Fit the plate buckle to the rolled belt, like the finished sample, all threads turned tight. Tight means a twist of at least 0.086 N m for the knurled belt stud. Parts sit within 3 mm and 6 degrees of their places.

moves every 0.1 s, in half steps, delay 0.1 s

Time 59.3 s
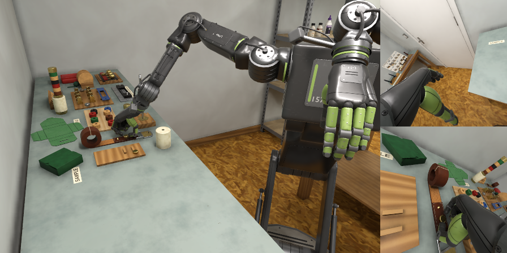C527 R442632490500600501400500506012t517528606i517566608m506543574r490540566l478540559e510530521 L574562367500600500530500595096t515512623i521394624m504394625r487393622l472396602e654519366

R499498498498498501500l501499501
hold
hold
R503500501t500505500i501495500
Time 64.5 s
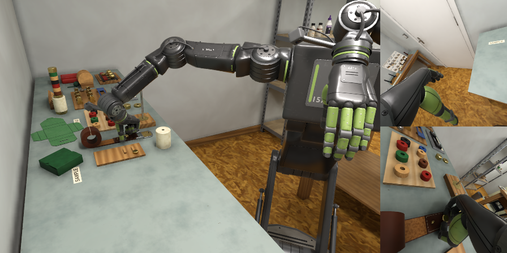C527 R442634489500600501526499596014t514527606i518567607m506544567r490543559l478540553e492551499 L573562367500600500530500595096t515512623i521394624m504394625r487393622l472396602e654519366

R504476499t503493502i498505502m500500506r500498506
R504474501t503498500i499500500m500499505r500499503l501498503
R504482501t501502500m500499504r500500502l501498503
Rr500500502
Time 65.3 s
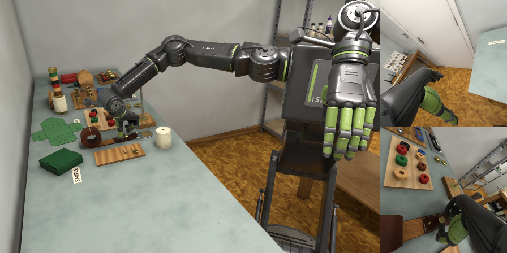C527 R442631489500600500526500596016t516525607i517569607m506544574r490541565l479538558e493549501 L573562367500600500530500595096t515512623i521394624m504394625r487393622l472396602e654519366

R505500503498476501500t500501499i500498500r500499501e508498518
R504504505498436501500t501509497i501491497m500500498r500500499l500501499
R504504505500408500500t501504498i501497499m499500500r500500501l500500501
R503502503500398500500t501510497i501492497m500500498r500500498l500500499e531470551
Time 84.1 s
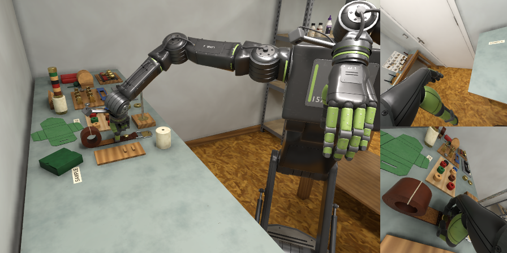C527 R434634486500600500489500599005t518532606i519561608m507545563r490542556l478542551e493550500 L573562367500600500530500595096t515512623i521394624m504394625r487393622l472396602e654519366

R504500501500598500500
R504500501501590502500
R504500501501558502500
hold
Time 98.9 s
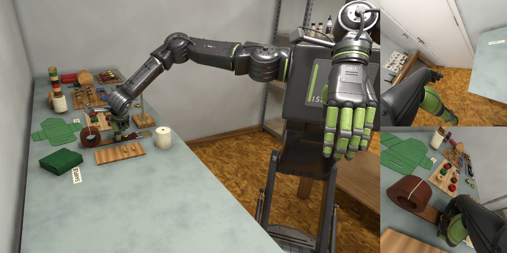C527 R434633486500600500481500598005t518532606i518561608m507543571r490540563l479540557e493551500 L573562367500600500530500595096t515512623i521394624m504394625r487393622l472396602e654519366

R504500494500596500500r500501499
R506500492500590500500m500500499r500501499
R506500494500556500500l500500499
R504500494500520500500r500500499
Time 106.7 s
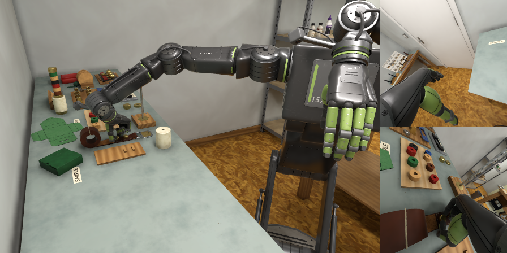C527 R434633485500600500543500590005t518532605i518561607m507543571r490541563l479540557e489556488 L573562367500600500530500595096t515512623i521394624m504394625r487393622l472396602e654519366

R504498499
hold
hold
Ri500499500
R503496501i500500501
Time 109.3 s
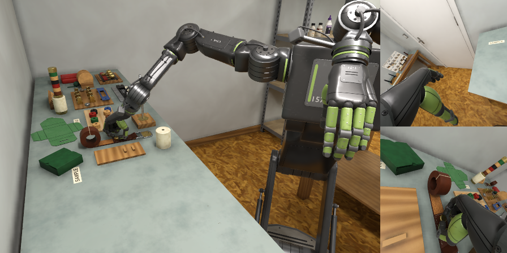C527 R434633486500600500405500531006t518532606i518561608m507543574r490540566l479539559e506542521 L574562367500600500530500595096t515512623i521394624m504394625r487393622l472396602e654519366

R502500499500576500500i500497498m500500499r500501499l500500499
R502500499500592500500t501503499i501495498m500500498r500501498
R504500499500596500500l500500498
R504500499503598501500t501503499m500500498
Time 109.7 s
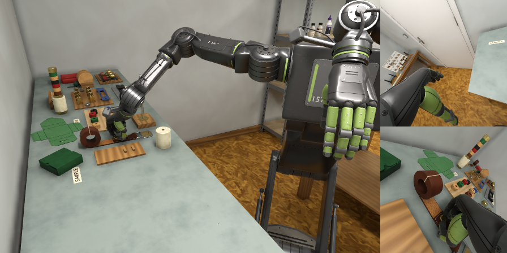C527 R434633486500600499434500575005t517531606i518560608m507543573r490541564l478540558e498547511 L574562367500600500530500595096t515512623i521394624m504394625r487393622l472396602e654519366

R504500499503598501500r500500499
R504500499500598500500
R504500499500596500500
R502500499502596499500
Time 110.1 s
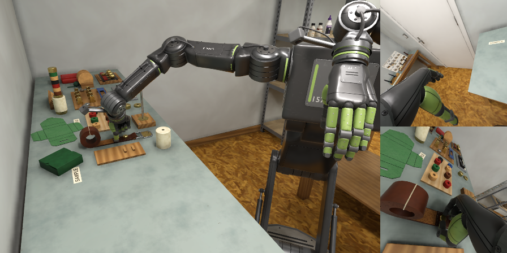C527 R434633485500600500501500600005t518532606i518561608m507543571r491541563l478540557e491553496 L573562367500600500530500595096t515512623i521394624m504394625r487393622l472396602e654519366

R502500499500590500500
R502500499501558502500
Rm500500499r499500499
hold
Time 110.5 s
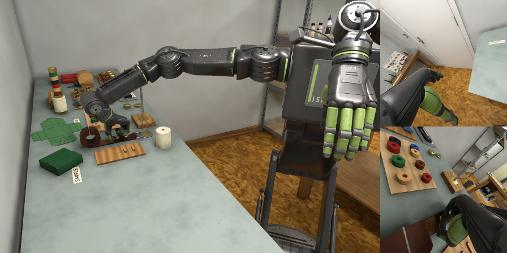C527 R434633485500600500551500586005t518532606i518561608m507543571r490541563l478540557e488557486 L573562367500600500530500595096t515512623i521394624m504394625r487393622l472396602e654519366

hold
R503498501t500502499i500496498
R503496503t500501500i500499500
R503496503500496500500t500499500i500501500
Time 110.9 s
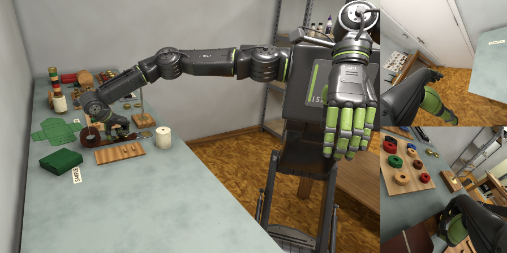C527 R434633485500600500551500586005t518532606i518561608m507543570r490541563l478540557e488557486 L573562367500600500530500595096t515512623i521394624m504394625r487393622l472396602e654519366

R503494503500484500500t500496501i500503500
R502494506499450498500t500495500i500505500
R502496506497416499500t500497500m500500501r500500501
R504496505498398501500m500500502r500500502l500500501e526474582
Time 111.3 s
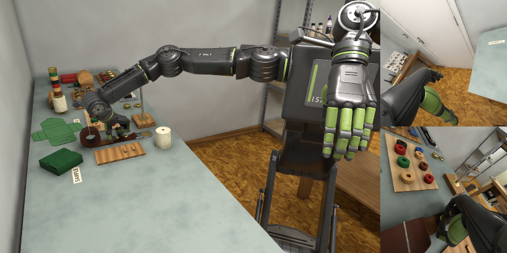C527 R434633486500600500526500596011t518528607i518565608m507543570r490541563l478540557e491553495 L573562367500600500530500595096t515512623i521394624m504394625r487393622l472396602e654519366

R503496503500390500500m500500503l500500502
R501498502499386498500r500500502e540474580
R500498500497384499500m499500502l501500501
R501498497497384499500
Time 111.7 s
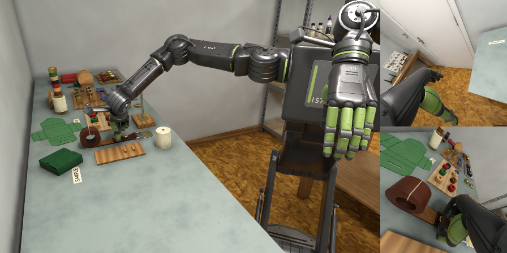C527 R434632486500600500446500584012t518528606i518566608m507543573r490541565l478539559e499547513 L574562367500600500530500595096t515512623i521394624m504394625r487393622l472396602e654518366

R502498499500384500500r500500501l501500501e549470562
R503498501498418501500
R503498501498468501500
hold
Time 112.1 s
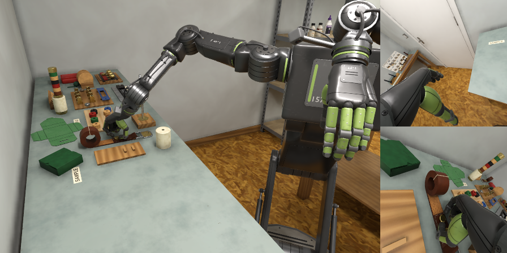C527 R434632486500600500404500530012t518528606i518566608m506543574r490541566l479539560e507542521 L574562367500600500530500595096t515512623i521394624m504394625r487393622l472396602e654519366

hold
hold
hold
R500498500t500505500i500494499
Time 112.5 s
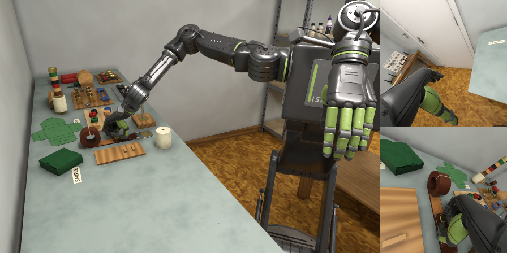C527 R433633486500600500404500529012t518528606i518566608m506543574r490541566l479539560e506542521 L573562367500600500530500595096t515512623i521394624m504394625r487393622l472396602e654519366

R500500500
R502502499i500494500
R502502499500506500500t500500499i500499499
R502502499500540500500t500502498i500497498m500501499r500500499l500500499
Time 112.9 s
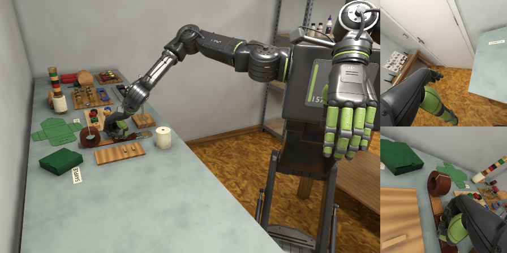C527 R433633486500600500405500531006t517531606i518561608m506543574r490541566l479539560e506543521 L574562367500600500530500595096t515512623i521394624m504394625r487393622l472396602e654519366

R503500501500576500500t501503499i501496498m500501498r500500498l500500498
R504500499501592502500
R504500499503596501500r500500498
R504500499502598499500m500500499l500500499
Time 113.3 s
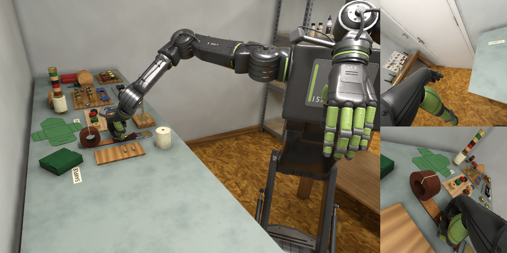C527 R434633486500600500441500581005t517532606i518561608m506544572r490541564l479539558e498547511 L574562367500600500530500595096t515512623i521394624m504394625r487393622l472396602e654519366

R502500499500598500500
R502500499500598500500
R504500499502598499500
R504500499502598499500
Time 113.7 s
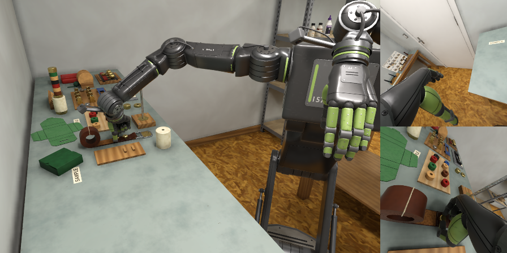C527 R434633485500600500519500598005t518532606i518561608m506544571r490540563l478539557e491553496 L573562367500600500530500595096t515512623i521394624m504394625r487393622l472396602e654519366

R504500499503590501500
R504500499501556502500r500500499
R504500501500522500500
Rm500500499
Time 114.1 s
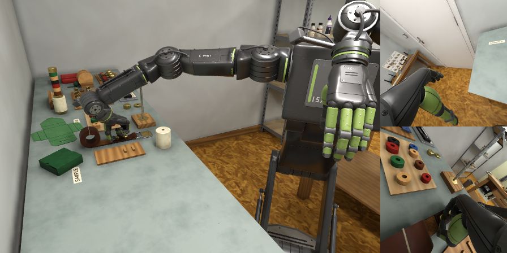C527 R434633485500600500551500586005t518532606i518561608m506544571r490540563l478539557e488557486 L573562367500600500530500595096t515512623i521394624m504394625r487393622l472396602e654519366

hold
Rt500501500i500497499
R503498503i500499500m500500501
R503496503500498500500t500499500i500501500
R503496503500494500500t500496501i500503500
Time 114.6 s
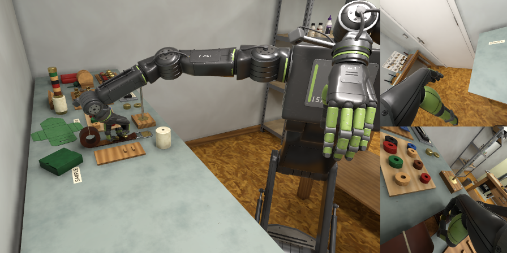C527 R434633485500600500551500586005t518532606i518561608m506544571r490540563l478539557e488557486 L573562367500600500530500595096t515512623i521394624m504394625r487393622l472396602e654519366

R504494505500484500500t500496500i500504500
R504494505500452500500i500504500
R501496504499418498500m500500501r500500502l500500501
R501496504499396498500i499501500m500500502l500500502e526476582
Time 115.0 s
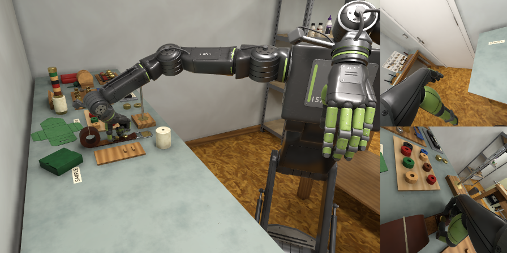C527 R434633486500600500518499598012t518528606i518566608m506544572r490540563l478539557e491554495 L573562367500600500530500595096t515512623i521394624m504394625r487393622l472396602e654519366

R501496504498388501500m500500502r500500502
R503498501497384499500m500500502r500500502l501500501
R502496499499384498500e546472578
R502498499498384501500
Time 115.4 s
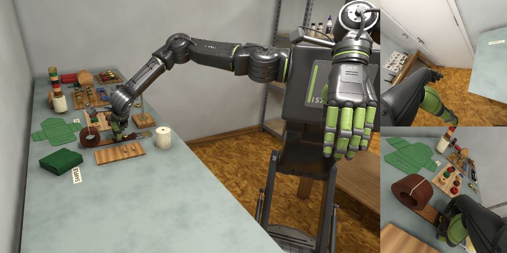C527 R433632486500600501437500577012t518528606i517566608m506544574r490540566l479539559e499547513 L574562367500600500530500595096t515512623i521394624m504394625r487393622l472396602e654519366

R500500500497384499500
R503498501500418500500
R502496499499466503500
R500498500498494501500
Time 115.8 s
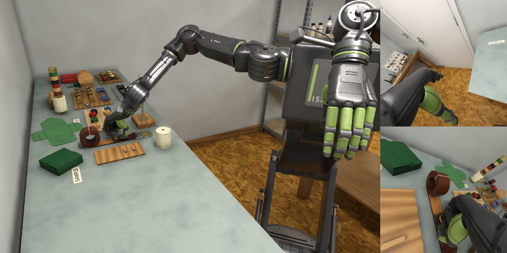C527 R433632486500600500404499528012t518528606i517566608m506544574r490540566l479539559e507543522 L574562367500600500530500595096t515512623i521394624m504394625r487393622l472396602e654519366

R500498500
Rt500502500i500497500
R502498499t500505500i501495500
R500500500i501495500
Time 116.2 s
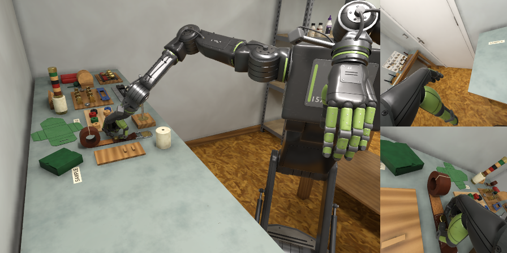C527 R433632486500600500404500529009t518530606i518564608m506544574r490540566l479539559e507543522 L573562367500600500530500595096t515512623i521394624m504394625r487393622l472396602e654519366

R500502500i501495500
R500502500500502500500t500501499i500497498
R502502499500534500500t501508496i501491495m500500498r500500498l500500498
R504502501500578500500t502517491i503484490m500500497r500500497
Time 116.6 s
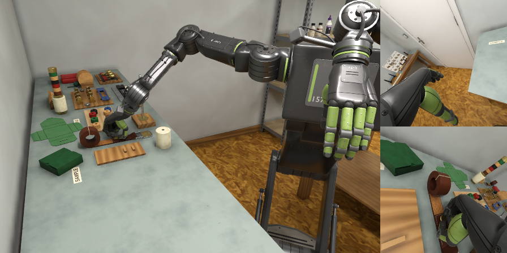C527 R433633486500600500408500538006t517531606i518560607m506544574r490540566l479539559e505544520 L574562367500600500530500595096t515512623i521394624m504394625r487393622l472396602e654519366

R504502501500604500500i503485491m500500497r500500497l501500497e455532443
R504502501503614501500t502518491i503483491m500500497r500500497
R504502501503614501500t503519490m500500497r500500497l501501498
R506502500502614499500i502482490m500500497r500500497l500500498
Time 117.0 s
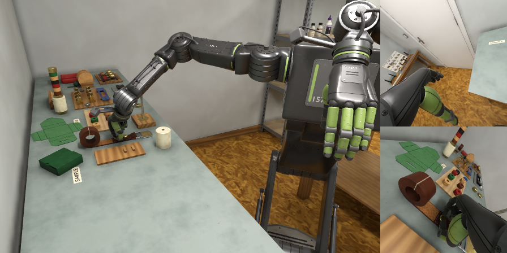C527 R434633486499600500463500593005t516532606i520560607m506544569r490540562l479540556e496550507 L574562367500600500530500595096t515512623i521394624m504394625r487393622l472396602e654519366

R506502500500614500500m500500497r500500497l500500498
R506502500500612500500t504518490i502484490m500500497l500500498
R508502499502578499500t504516491i503485491m500500497r500501497l500501498
R506502500502536499500i503486492m500500497l500501498
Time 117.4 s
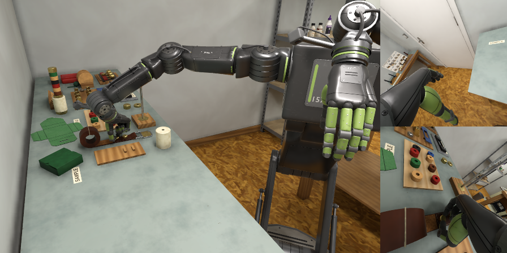C527 R434633485500600500538500592005t517532606i518560608m506544565r490541558l479540553e489555490 L573562367500600500530500595096t515512623i521394624m504394625r487393622l472396602e654519366

Rt502515492
Rm500501498r500501499l500501499
Rt502513493i498487493
Rt501506497i497494497m500501500
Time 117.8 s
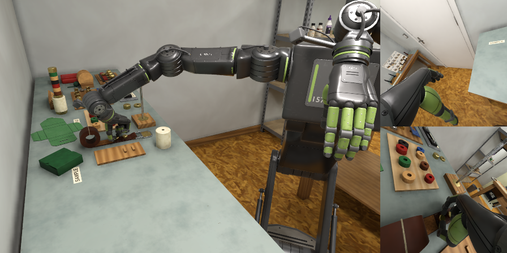C527 R434633485500600500540500592005t517532606i519560608m506545563r490542557l478542551e489556489 L574562367500600500530500595096t515512623i521394624m504394625r487393622l472396602e654518366

R503500503t500499500i501500500m500499501r500499500l500499500
R505498503500496500500t500497500i504502500
R501496504500490500500t500495500i502504500
R499496504499458498500t500496500i501504500
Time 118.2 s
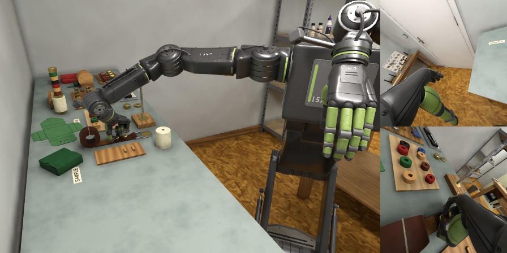C527 R434633486500600500533500594010t517528606i522563607m506544564r490540557l478541551e489555490 L573562367500600500530500595096t515512623i521394624m504394625r487393622l472396602e654519366

R501494504499418498500i499504500m500500504r500500503l501499503
R503494503498398501500i497502500m500500506r500499504e531478584
R503494503498394501500m500499507r500500507l501499506
R503496501500392500500i497501500m500500506e542478579
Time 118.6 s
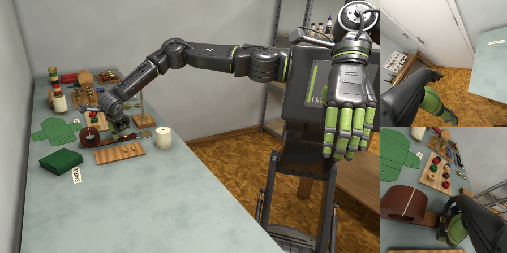C527 R433632487500600500458500591012t517527606i519566607m506543571r491540563l479539556e495551506 L574562367500600500530500595096t515512623i521394624m504394625r487393622l472396602e654519366

R500498500499390498500
R499500498497392499500m500501502r500500502l500500502
R500498500497394499500i499500500m500500501
R503496501498424501500m500500501
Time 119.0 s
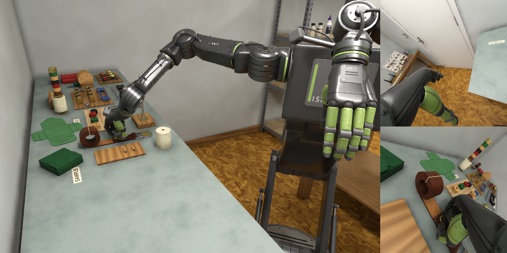C527 R433632486501600500409500541013t517527606i518566607m506544574r491540565l479539559e505544520 L573562367500600500530500595096t515512623i521394624m504394625r487393622l472396602e654519366

R503496501499470503500
R502498499500494500500
Rr500500501
hold
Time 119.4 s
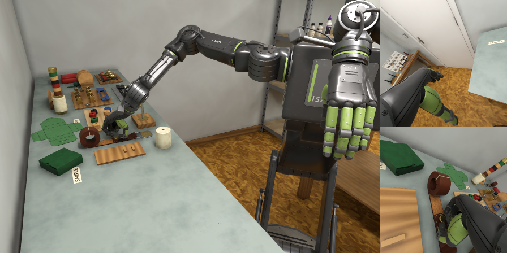C527 R433632486500600500404500528012t517527606i517566607m506543574r491540566l479539559e507543522 L573562367500600500530500595096t515512623i521394624m504394625r487393622l472396602e654519366

Rt500502500i500498500
R501500502t500505500i500495500
R500502500
R502504499i501495500
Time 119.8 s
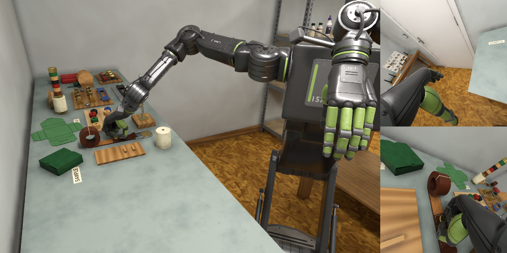C527 R433633486500600500404500528008t517530606i518563608m506543574r491540566l479539559e507543522 L573562367500600500530500595096t515512623i521394624m504394625r487393622l472396602e654518366

R502502499t500498500i501495500
R502502499t500497500i500495500
R502504499t500502499i500497498m500500499r500500499
R502506499m500500498r499500498l500500499
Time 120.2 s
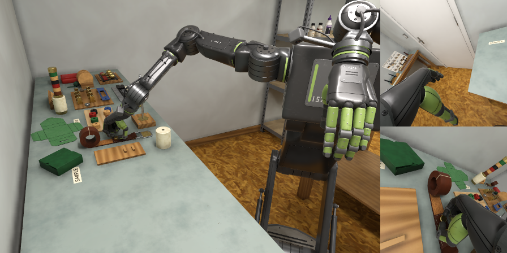C527 R433633486500600500404500528007t517529606i518559608m506543574r491540566l479539559e506544521 L573562367500600500530500595096t515512623i521394624m504394625r487393622l472396602e654518366

R504508499t501505499i501497499m500500498l500500498
R502512499t501504499i501496499m500500498r500501498
R500516500t501504499i501494498m500500498r500501498
R501514502t500504498m500500498r500501498l501501499
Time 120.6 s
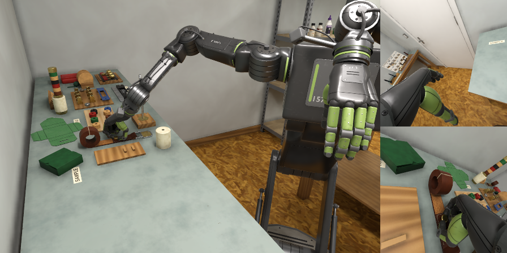C527 R433634486500600500404500528005t518531606i519560607m506543571r490541563l478539557e506544521 L574562367500600500530500595096t515512623i521394624m504394625r487393622l472396602e654518366

hold
Rt500506498i501492498m500500499r500500499l500500499
hold
Rt500507497i501491497m500500499r500500499l500500499
R501516502499522498500
R503518501500554500500t501509496i502490496m500500499r500500499e478526476
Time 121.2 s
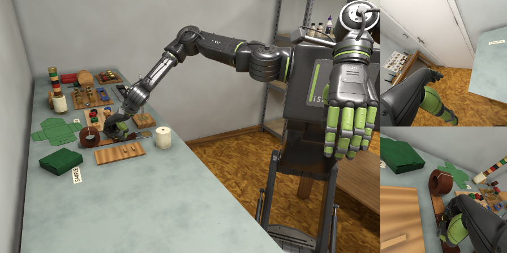C527 R433634486499600500405499530005t518532606i518560607m506543569r490541562l478540556e505545520 L574562367500600500530500595096t515512623i521394624m504394625r487393622l472396602e654518366

R503520503502572499500
R503520503501576497500
R503518503501576497500t502510496i501488496m500500499r500501499l500500499
R503518503501578497500
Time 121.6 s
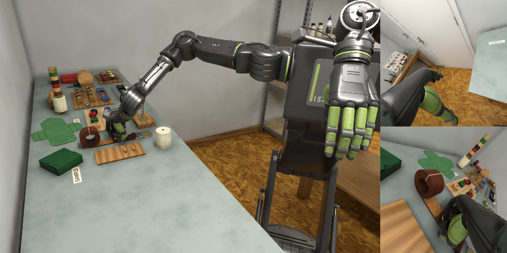C527 R433635486498600499437499578005t516532605i519561606m506544568r490541561l478540555e499549512 L574562367500600500530500595096t515512623i521394624m504394625r487393622l472396602e654518366

R503518503501578497500t503511495i502487495m500501498r500501498
R505518503501576497500
R505518503501554497500t503513494i502486494l501501499
R503518503499524498500
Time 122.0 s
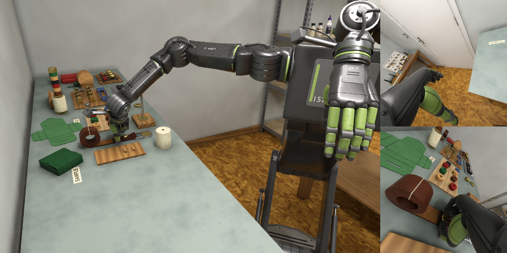C527 R433635486499600500479499598005t516532605i520561606m506544567r490542559l478540554e493552501 L574562367500600500530500595096t515512623i521394624m504394625r487393622l472396602e654518366

Ri502485493
Rt504514493i503484493m500500499r500500499l500500499
R505518503499502496500
R503518503499520496500t503515492i502483492
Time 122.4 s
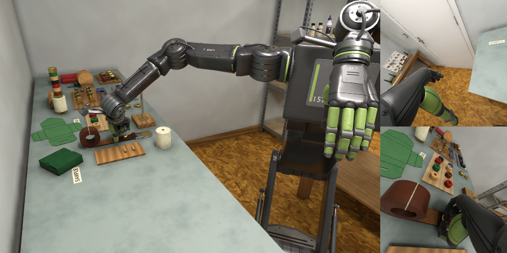C527 R433635486499600500485500599005t516532605i519561606m506545566r490542558l479541553e493553501 L574562367500600500530500595096t515512623i521394624m504394625r487393622l472396602e654518366

R503518503499546498500
R503518503501562497500t504517492m500500499r500500499
R503518501499566498500t504517491i502482491l500501499
R504518501500566500500
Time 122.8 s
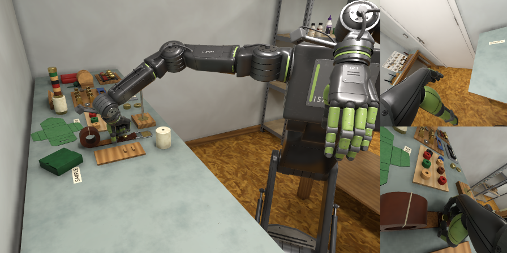C527 R433635486500600500518500598005t515532605i520561606m506545565r490542558l478541553e489555491 L574562367500600500530500595096t515512623i521394624m504394625r487393622l472396602e654518366

R504518501500566500500t505518491i502481490m500500499
R506518500499548498500
R506518500497522499500t506519490i504480489r499501499
hold
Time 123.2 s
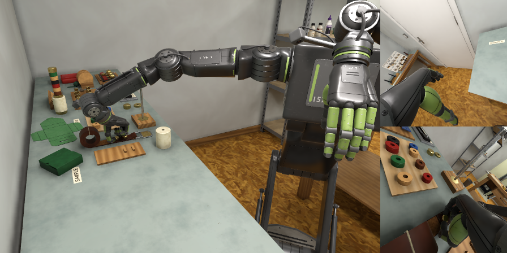C527 R433635486499600501554500584005t514532605i520561606m506544564r490542557l478542552e488559481 L574562367500600500530500595096t515512623i521394624m504394625r487393622l472396602e654518366

Rt506520489i503479488m500500499l500500499
Rt506519490i503480489
R506518500499492498500t503509496i501490496
R504518501499478498500t500499500i501500500m500500501l500500501
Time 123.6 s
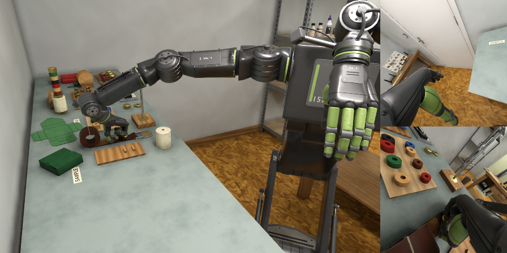C527 R433635486499600501554500584005t513532605i519561606m506544563r489543557l478542551e488558482 L574562367500600500530500595096t515512623i521394624m504394625r487393622l472396602e654518366

R504516501497478499500t499497501i500502500
R504510501t498495501i500504501
R503498501t499493503i499507502m500499503r500500502l501500501
R503484501t501493503i498508503m500500506r501498506l501497503
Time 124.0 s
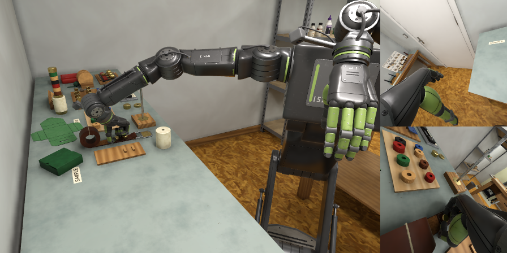C527 R433635486500600500544500590010t513529605i519564606m506544565r489543557l478542552e488557486 L573562367500600500530500595096t515512623i521394624m504394625r487393622l472396602e654518366

R504474501t503493503i497508503m500500506r500499504l501498504
R506470500t503497501i498502501m500500506l500499502
R507478502t502501500i500499500r500500502l500500502
Rt501502499m500500503
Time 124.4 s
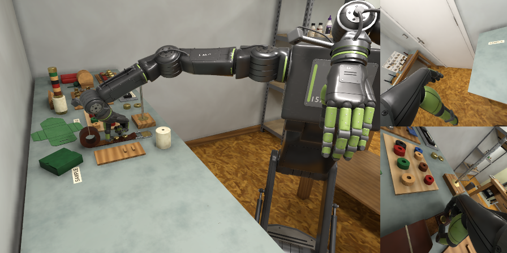C527 R433631486500600500544500590019t516523607i517570608m506544572r490542561l478539556e489555489 L573562367500600500530500595096t515512623i521394624m504394625r487393622l472396602e654518366

R503496501r500500502l501500502
Rm500500501r500500502l501500502
Rt500501500i500497500r500499503l501500503
R504502501500470500500t500502499i500496499r500499502l500500502
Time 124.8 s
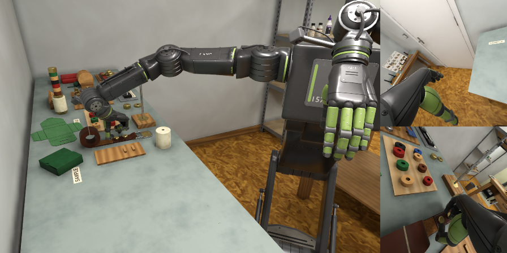C527 R433630486500600500544500590016t517525606i517569608m506544574r490541564l479539558e489555489 L573562367500600500530500595096t515512623i521394624m504394625r487393622l472396602e654518366

R505508503500430500500t500501500i500499500l500500501
R506508504500410500500t501504499i501496499e524488570
R503504503500404500500t500500501i500500501e530492574 Le494504500
R502500499498430501500
